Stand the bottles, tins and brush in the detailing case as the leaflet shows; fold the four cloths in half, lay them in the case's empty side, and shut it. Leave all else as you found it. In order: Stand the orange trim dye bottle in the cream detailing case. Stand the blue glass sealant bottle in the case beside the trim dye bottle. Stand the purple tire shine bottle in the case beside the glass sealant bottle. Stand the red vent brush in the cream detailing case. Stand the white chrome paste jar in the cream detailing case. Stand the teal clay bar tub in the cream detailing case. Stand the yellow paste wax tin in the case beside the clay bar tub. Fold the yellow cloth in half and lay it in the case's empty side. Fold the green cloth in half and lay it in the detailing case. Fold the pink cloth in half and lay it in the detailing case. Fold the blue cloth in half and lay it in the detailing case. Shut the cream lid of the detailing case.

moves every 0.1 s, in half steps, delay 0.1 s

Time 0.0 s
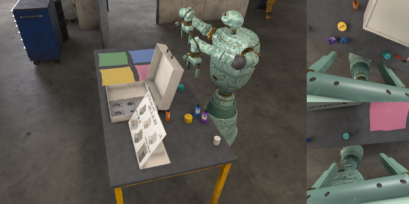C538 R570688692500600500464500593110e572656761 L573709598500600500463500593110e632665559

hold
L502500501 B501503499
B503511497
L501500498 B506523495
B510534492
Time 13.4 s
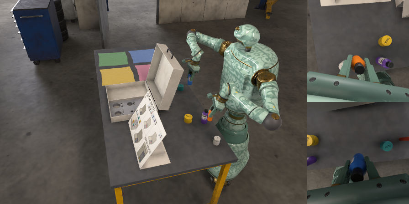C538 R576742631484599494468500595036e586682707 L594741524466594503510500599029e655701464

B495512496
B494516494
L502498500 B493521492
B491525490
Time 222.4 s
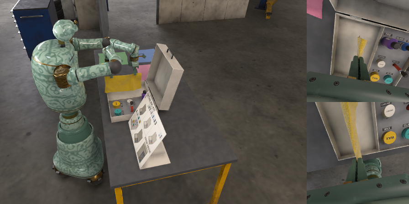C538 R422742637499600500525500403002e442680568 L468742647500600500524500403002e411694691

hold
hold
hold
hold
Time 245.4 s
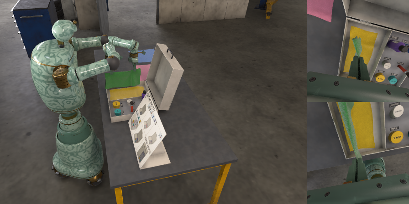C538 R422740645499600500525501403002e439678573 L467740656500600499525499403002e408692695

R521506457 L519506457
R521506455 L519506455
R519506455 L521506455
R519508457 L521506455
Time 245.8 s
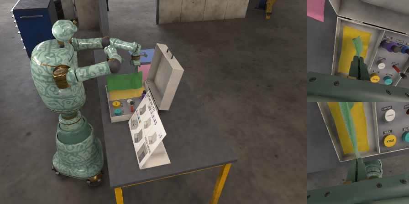C538 R426741637499600500525501403002e442678566 L471742649500600500525500403002e411692688

R521508457 L521506455
R521508455498502500500 L521508455
R519508457 L519508457
R518512463 L516512460502500498500
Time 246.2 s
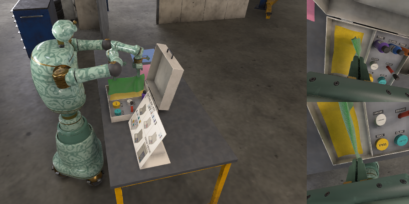C538 R430743627499600500525500403002e444678557 L476743639500600499525499403002e414692676

R514520468 L515518466
R509530475 L511530474
R505536485 L507538485
R500538500 L500540498
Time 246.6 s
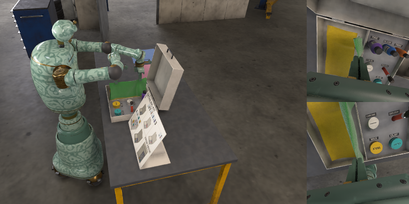C538 R434747620499600500524500403002e445680550 L479748632500600500525500403002e415694665

R496538511500500498500e502532513 L496538509
R493536523 L494536521
R492534529 L492532529
R491532535 L491532535
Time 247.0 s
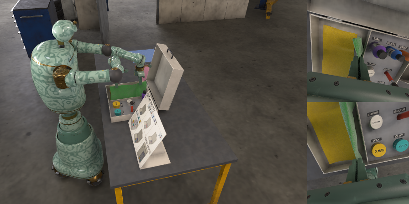C538 R433756623500600500524500403002e445687554 L479757634500600501525500403002e414700668

R489530536 L491530537
R489530536 L491532537
R489532536 L489532536
R491532537 L489532536
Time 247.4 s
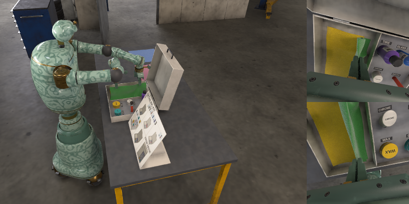C538 R432762630500600500524500403002e444691560 L477763641500600500525500403002e413703674

R489532536 L491530537
R491530535 L491530537
R491532535 L491532535
R491532535 L491534537
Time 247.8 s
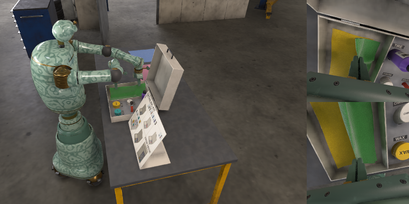C538 R430769637500600500524500403002e441696568 L475770649500600500525500403002e411707681

R489532535 L489532535
R489532535 L489532535
R489532535 L491532535
R491532535 L491534535
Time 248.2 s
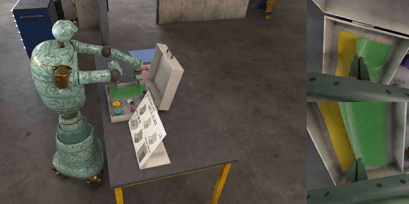C538 R427777646500600500524500403002e437702578 L473778657500600500525500403002e407712687

R491534535 L491532535
R492530531 L492530531
R491524527 L493524527
R495516517 L494518519
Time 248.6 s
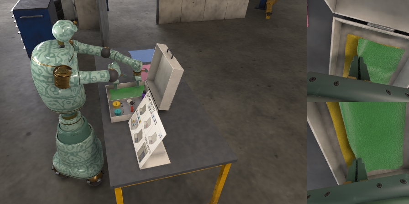C538 R426783652500600500524500403002e433706584 L471784664500600500525500403002e405715689

R496510511 L496510511
R499504506
L500500500
hold
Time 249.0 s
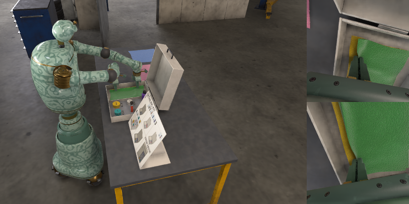C538 R425786655500600500524500403002e430708587 L470787666500600500525500403002e404716691

hold
hold
R498500500500500500514 L498498500500500500514
hold
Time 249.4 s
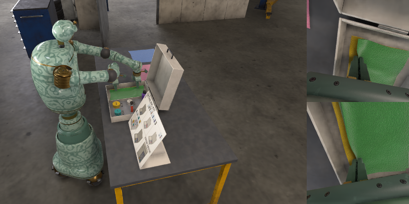C538 R425786655500600500524500403005e430708587 L470787666500600500525500403002e404716690

hold
hold
R500498498
hold
hold
